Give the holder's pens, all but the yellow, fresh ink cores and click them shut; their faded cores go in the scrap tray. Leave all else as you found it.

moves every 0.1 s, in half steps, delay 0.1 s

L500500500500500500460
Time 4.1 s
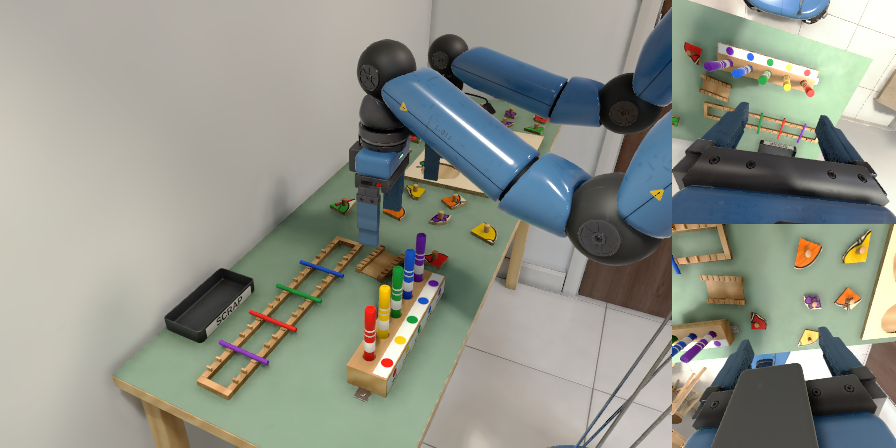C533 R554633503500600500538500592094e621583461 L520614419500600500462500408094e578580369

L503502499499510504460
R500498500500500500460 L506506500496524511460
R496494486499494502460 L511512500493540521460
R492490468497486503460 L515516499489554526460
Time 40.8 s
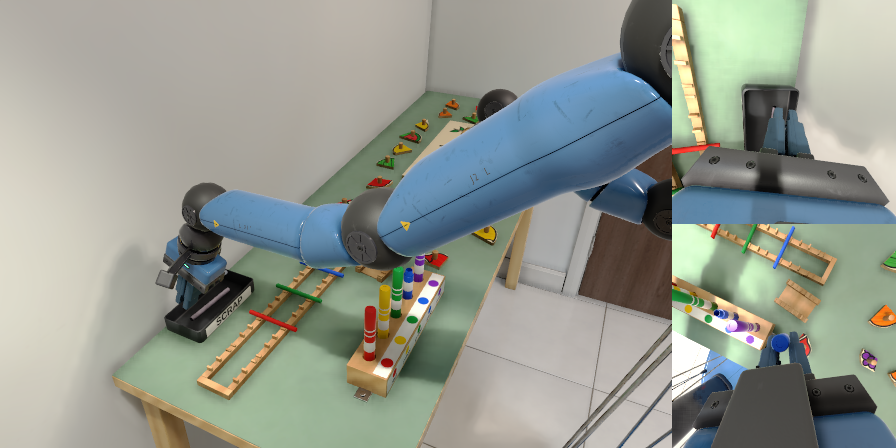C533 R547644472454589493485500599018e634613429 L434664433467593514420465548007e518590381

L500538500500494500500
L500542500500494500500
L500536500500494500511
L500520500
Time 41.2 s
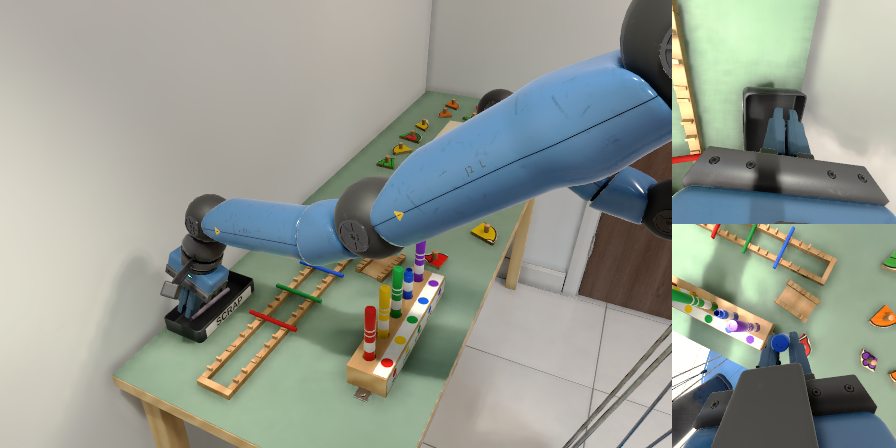C533 R547644472454589493485500599018e634613429 L434670433467593513418465545007e515587383

hold
hold
hold
hold
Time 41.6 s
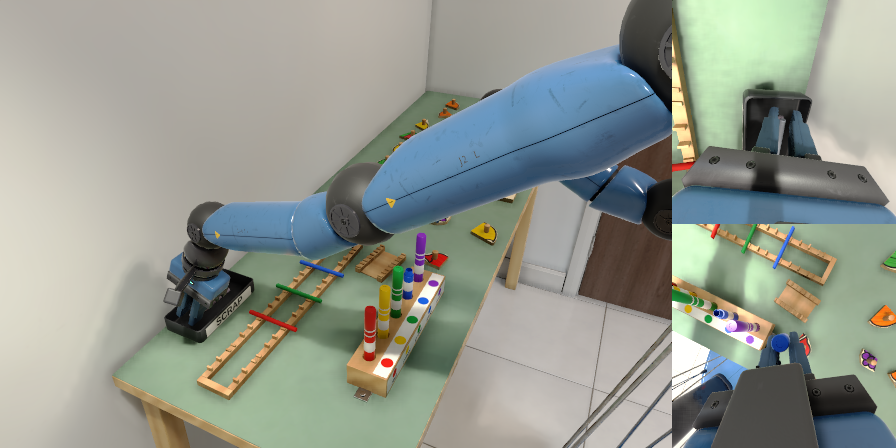C533 R547644472454589493485500599018e634613429 L434673433466593512418465544018e513584385

L500496500
L500476500
L504452501500498500508
L520438509502486494500
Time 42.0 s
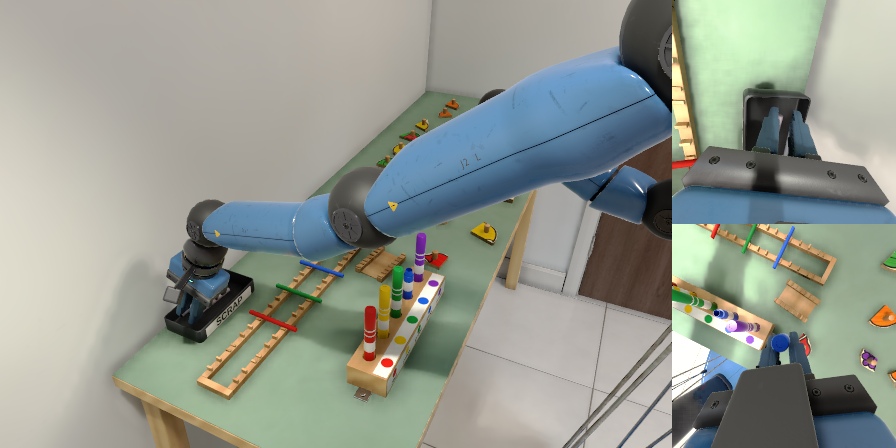C533 R547644472454589493485500599018e634613429 L434671433466593512418465544018e515586384

L541438521505472487500
L574462538507450479500
L605486551507430473500
L620500557507422473500
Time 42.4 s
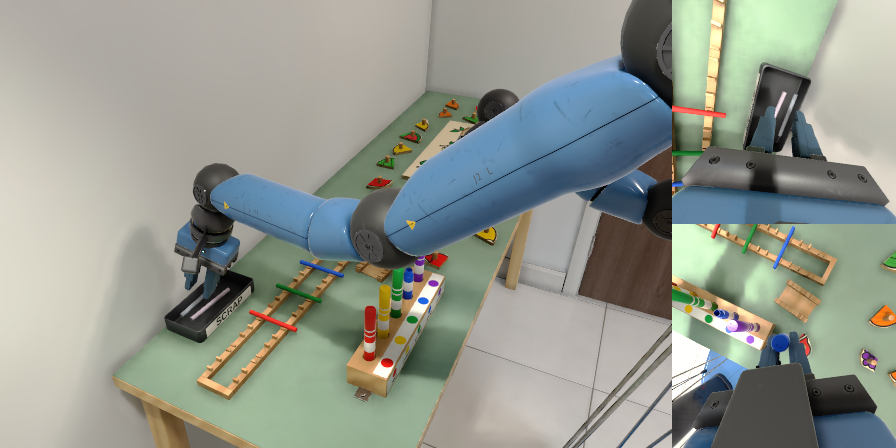C533 R547643472454589493485500599018e634613429 L443659438473596509407471524026e521592384

L623502555507422475500
L623504553505422479500
L624504552504422482500
L623504549503424486500
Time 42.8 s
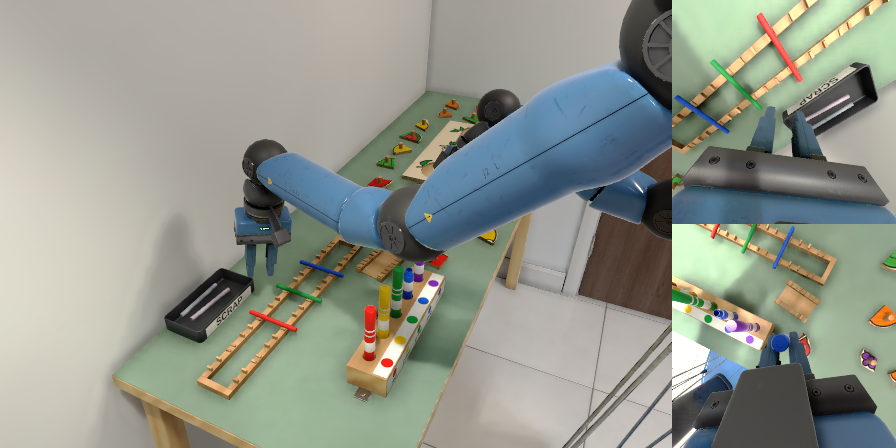C533 R547644472454589493485500599018e634613429 L469659450487599502407489466026e530594389

L619506548504426489500
L608512542503434491500
L589516535505444493500
L562524524504462495500
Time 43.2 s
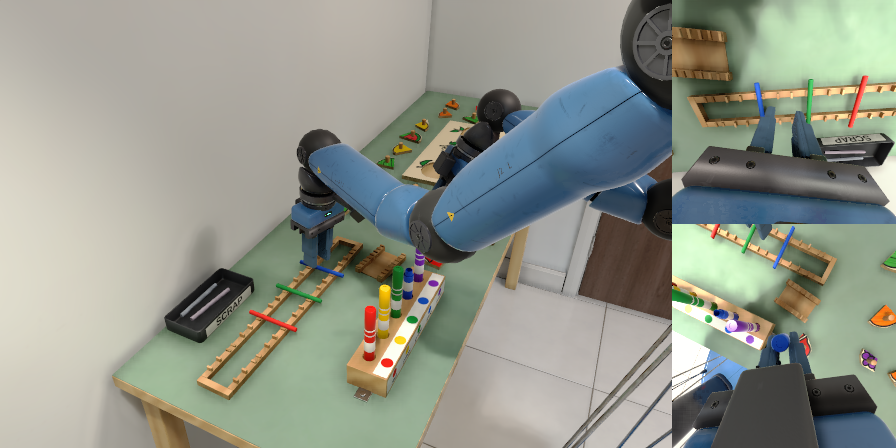C533 R547644472454589493485500599018e634613429 L495661460495600500438497422026e540597393

L535530510503480497500
L513522505503492499500
L504512501
hold
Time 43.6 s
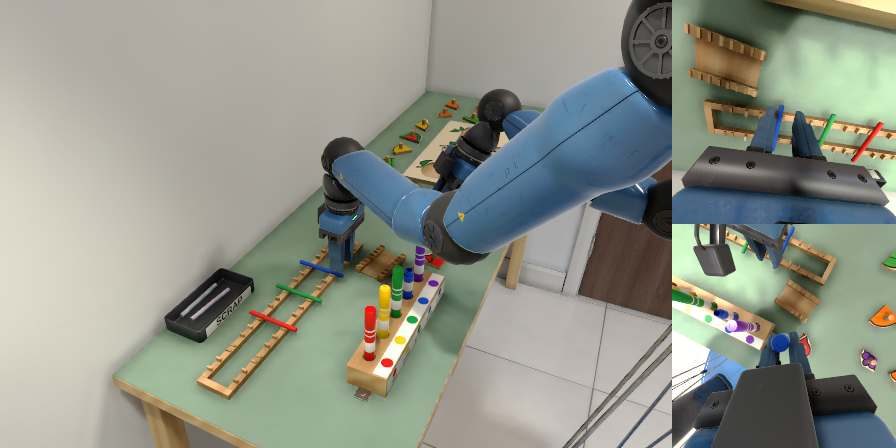C533 R547644472454589493485500599018e634613429 L504667464497600502454500411026e544598393

L500500500500500500500
hold
hold
L504516499
L510534501
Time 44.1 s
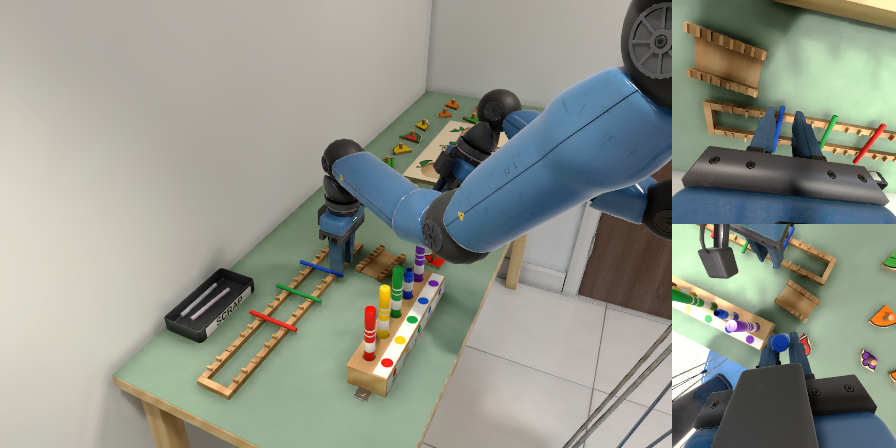C533 R547644472454589493485500599018e634613429 L504667464497600502454500411026e544598393

L508540501
L502534501500500500481
L500520500
hold
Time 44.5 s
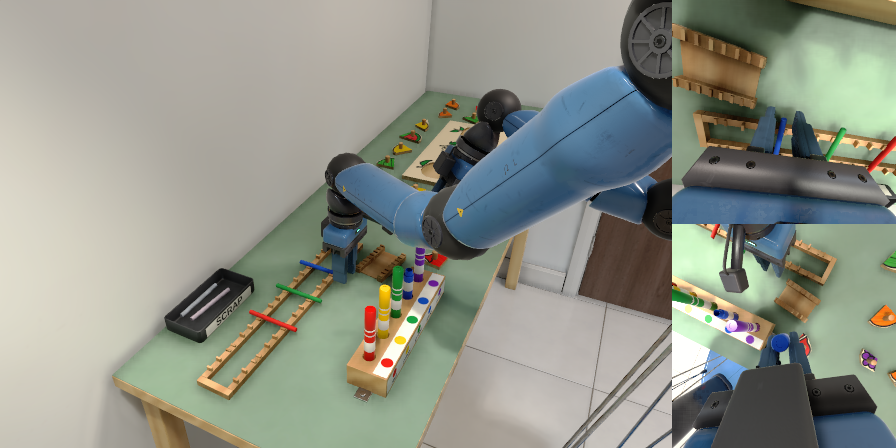C533 R547644472454589493485500599018e634613429 L505675464497600501454500411026e544597395

hold
L501498498
hold
L500496500
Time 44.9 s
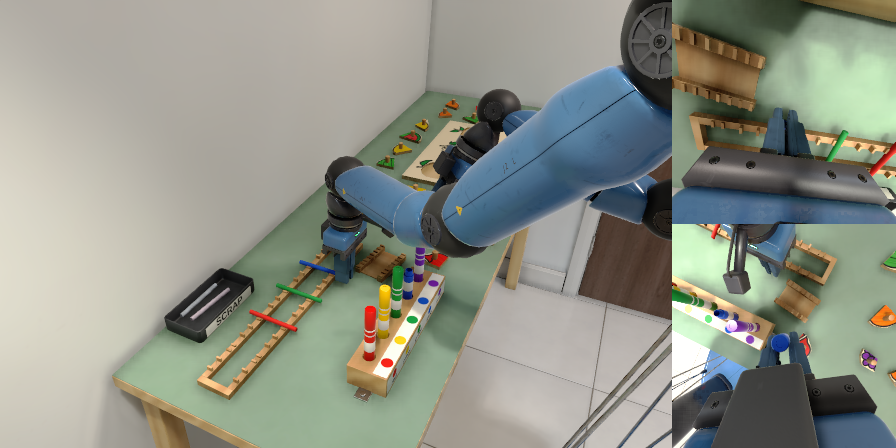C533 R547644472454589493485500599018e634613429 L505676464497600502454500411007e543597395

L500476500500500500497
L501454498499504504500
L502446494495526515500
L503448492490548528500
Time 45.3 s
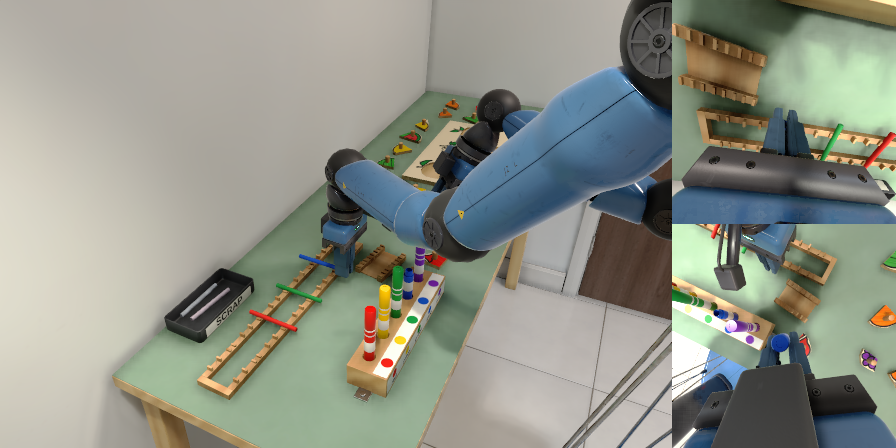C533 R547644472454589493485500599018e634613429 L505670464496600501453499412007e545598394

L506452489484560539500
L507456486482566545500
L510458484482570547500
L510458484479570548500
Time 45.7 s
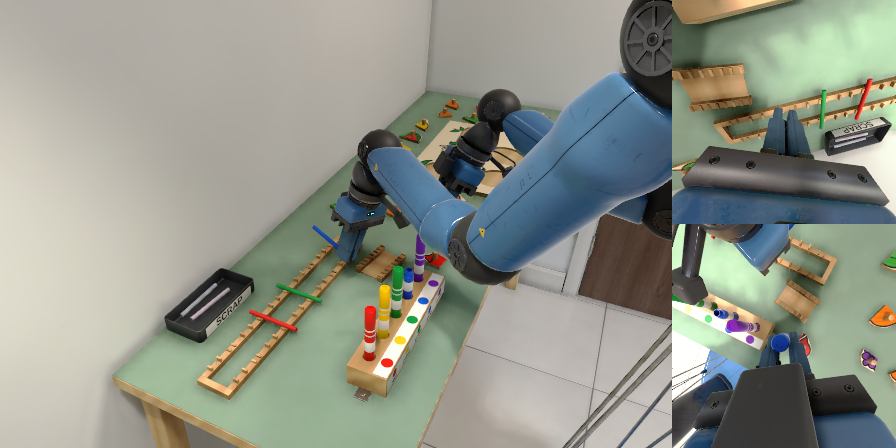C533 R547644472454589493485500599018e634613429 L506660462469595499424475440007e553604388

L510458482475568546500
L512456483473566548500
L515456482472564550500
L517456483470562551500
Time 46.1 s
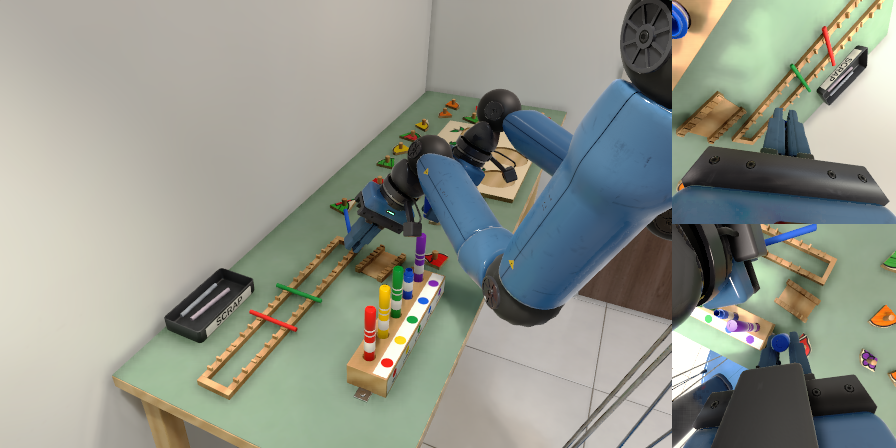C533 R547644472454589493485500599018e634613429 L509650458439579507421440490007e563611377

L519456481465560551500
L521456482463558553500
L521456482460556554500
L524458481459554556500
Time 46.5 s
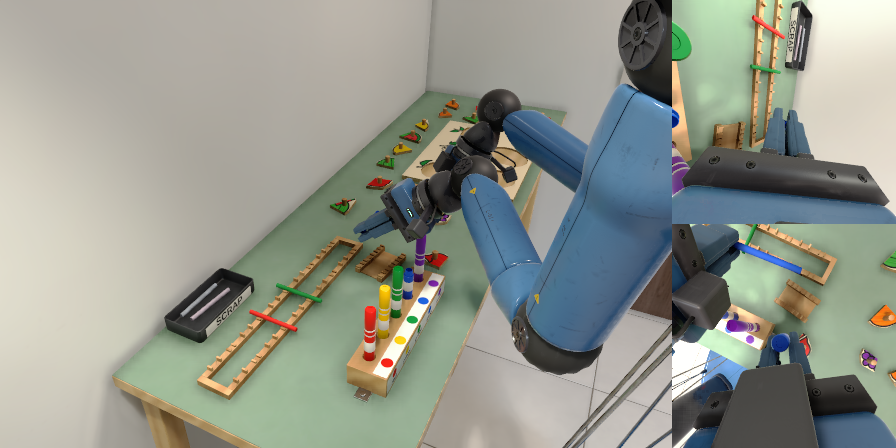C533 R547644472454589493485500599018e634613429 L513640454420556522455419538007e569615362

L527458482459550556500
L530458481457548557500
L532460481456544559500
L536462481456542561500
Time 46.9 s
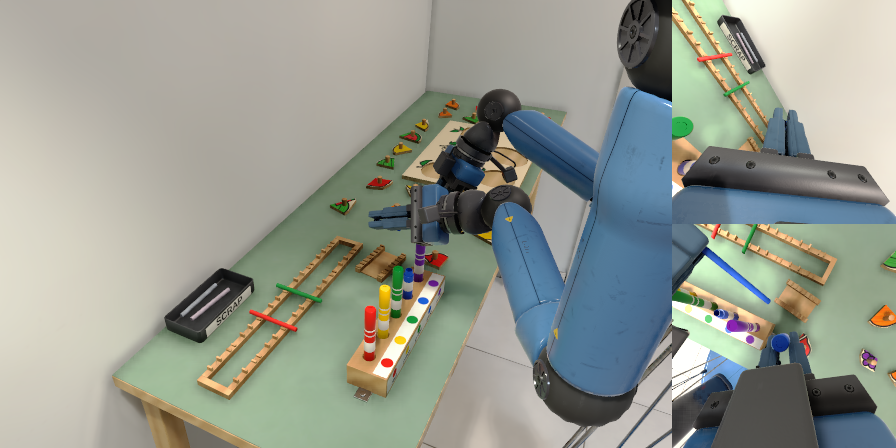C533 R547644472454589493485500599018e634613429 L519631450414531541509430571007e570617346

L541462480457542561500
L541466478460540560500
L540476482465534551500
L535486485471526541500
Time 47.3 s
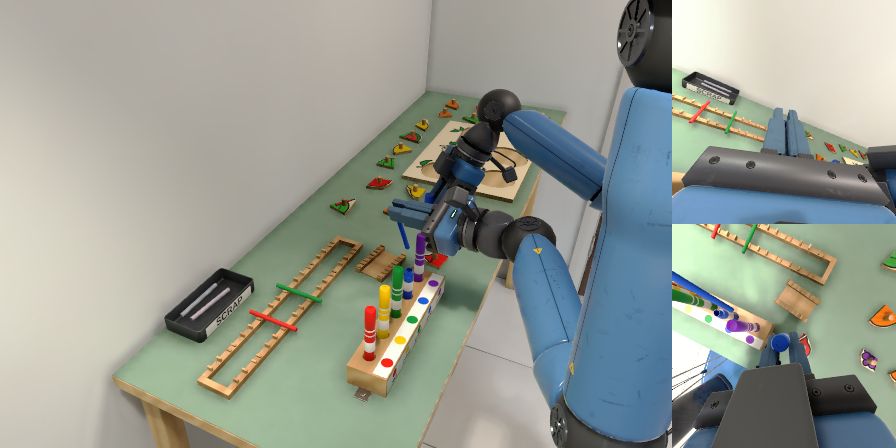C533 R547644472454589493485500599018e634613429 L527622445421509561557471577007e570615330

L527500490479518529500
L517512493488512517500
L508514496493506508500
L501508498
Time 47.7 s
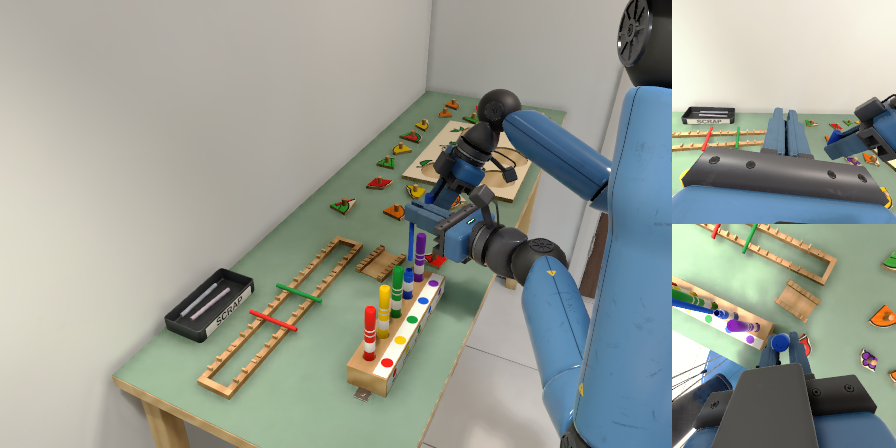C533 R547644472454589493485500599018e634613429 L533622443430503571571499570007e569614322

L500504500
hold
hold
L499504502
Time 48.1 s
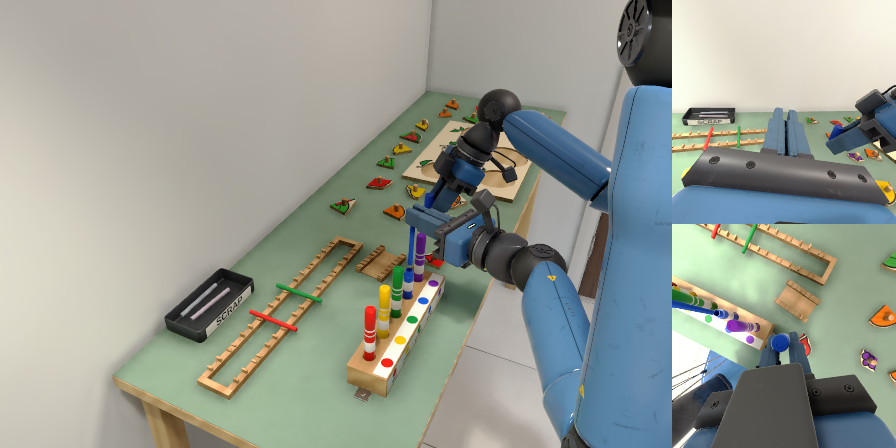C533 R547644472454589493485500599018e634613429 L534623443430503572572501570007e569614321

L499512502
L500518500
L500518500
L500512500
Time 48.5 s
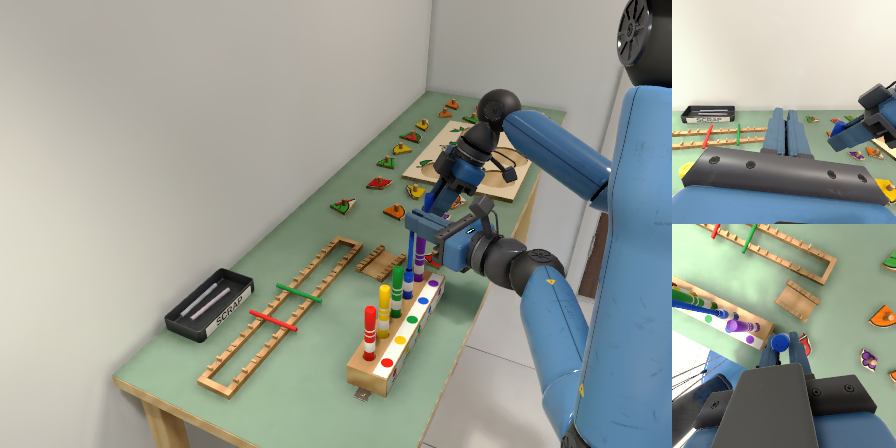C533 R547644472454589493485500599018e634613429 L534626443430503572572500570007e569614322

hold
hold
hold
L500514500
L500534500
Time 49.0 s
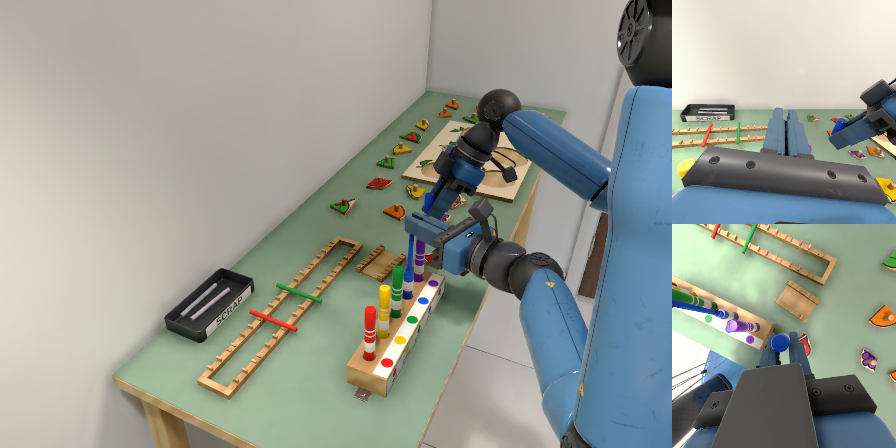C533 R547644472454589493485500599018e634613429 L534627443430503572572500570007e569614322

L500552500
L501562498
L501564498
L502560501
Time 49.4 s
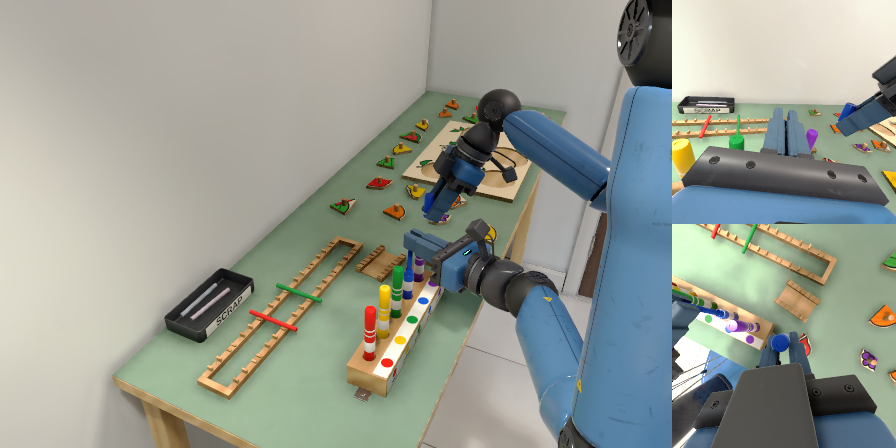C533 R547644472454589493485500599018e634613429 L534638443430503572572500570007e569614324

L500546500
L500530500501500498521
L500514500
hold
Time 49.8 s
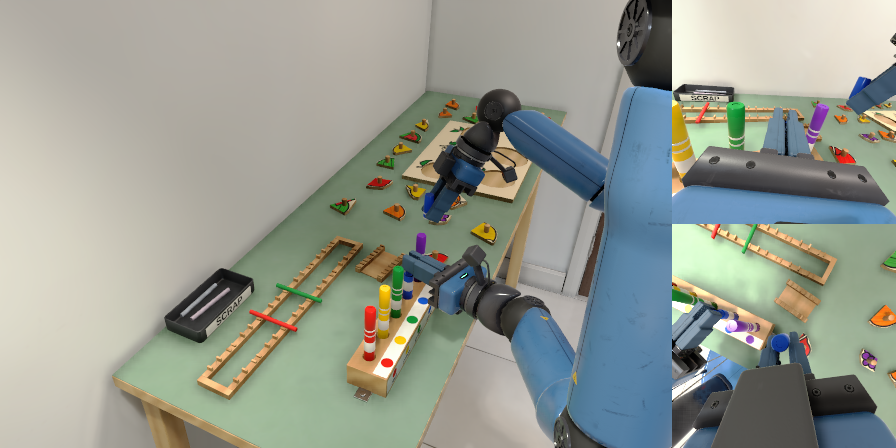C533 R547644472454589493485500599018e634613429 L534648443430503572572500570007e569615327

hold
hold
hold
R499498497 L500504500498500499500
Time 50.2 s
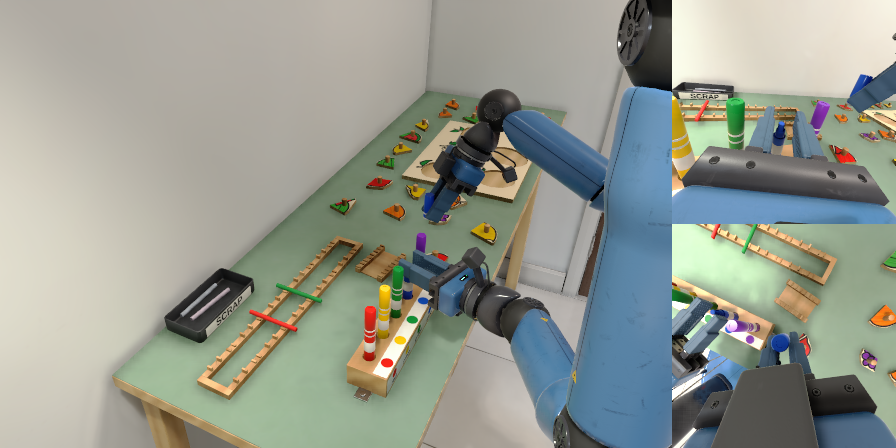C533 R547644472454589493485500599018e634613429 L534649443430503572572500570028e569615328

R491488482 L498530499489500490500
R482478460501500503500 L497556501477500479500
R473472438 L497564501474500476500
R466468421 L497556501477500479472
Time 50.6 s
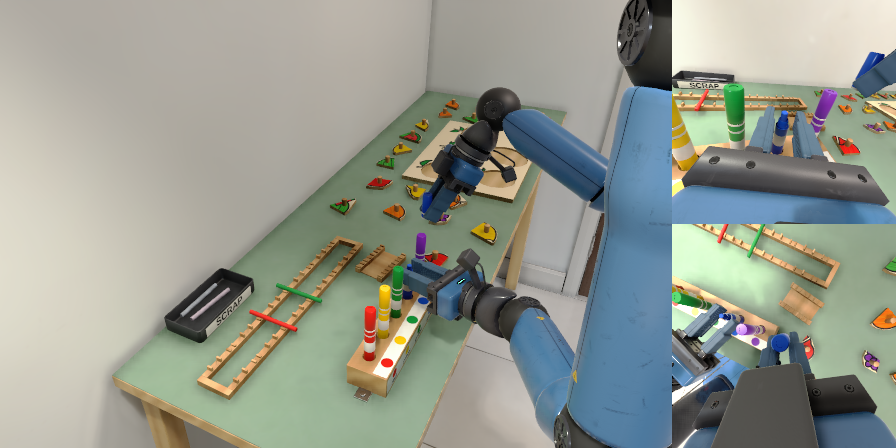C533 R545641468454588493485500599018e634613427 L533655443431515571572500570028e569615328

R463474407499500502500 L498534499488500487500
R465490401 L500512500
R475514419498500499500
R486536449499500497500
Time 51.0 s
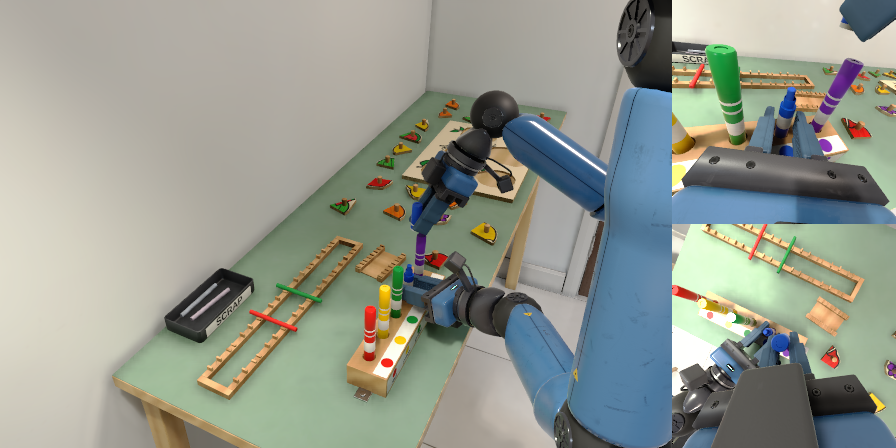C533 R537636448453588494485499599018e633614422 L533663443433529569572500570028e570615329

R493548478
R498546495
R502530501
R502514501
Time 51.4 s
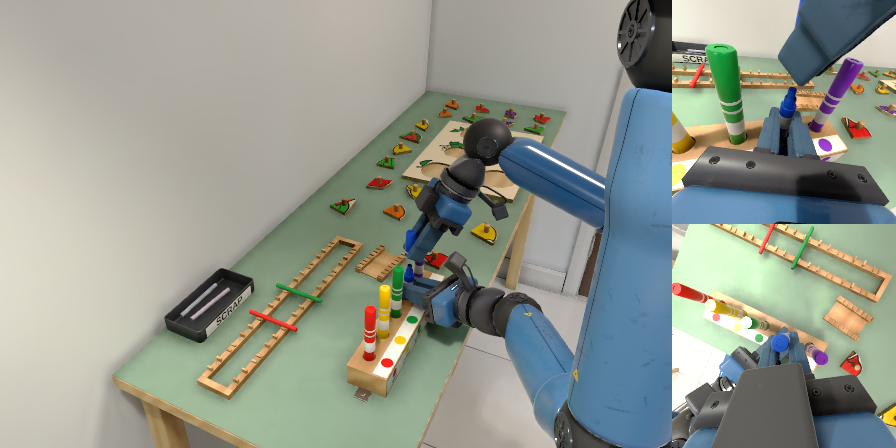C533 R535645441454588493485500599018e635615420 L533663443433529569572500570016e570615329

hold
hold
hold
hold
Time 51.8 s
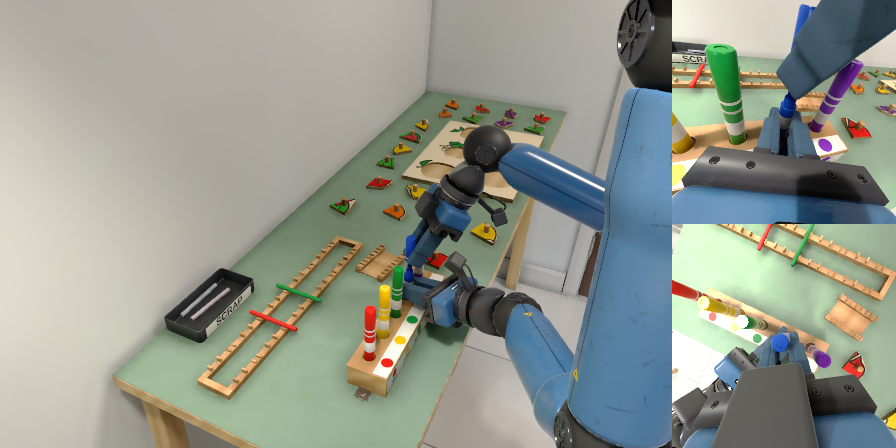C533 R535647442454588493485500599018e636615420 L533663443433529569572500570016e570615329

R502512501
R502522501
R502522501
R502518501
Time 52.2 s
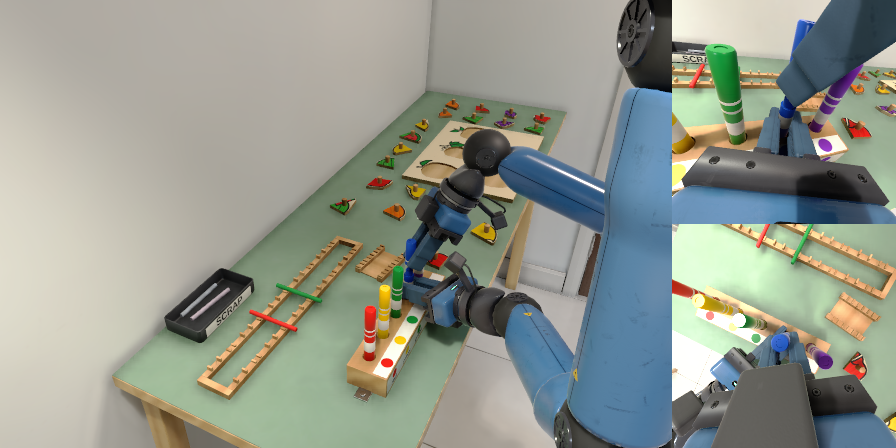C533 R536650442454588493485500599018e636615420 L533663443433529569572500570016e570615329

R502514501
R500512500
hold
R503508499
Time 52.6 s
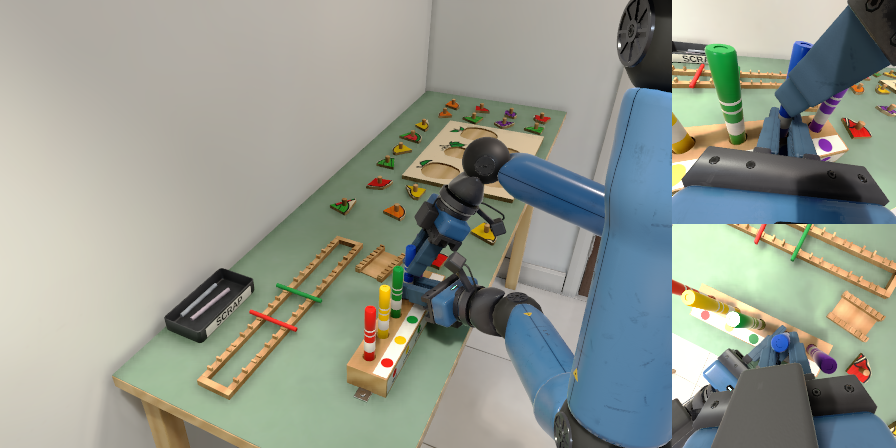C533 R536653442453588493485500599018e637615419 L533663443433529569572500570016e570615329

hold
R502506501
hold
R502512501
R502518501
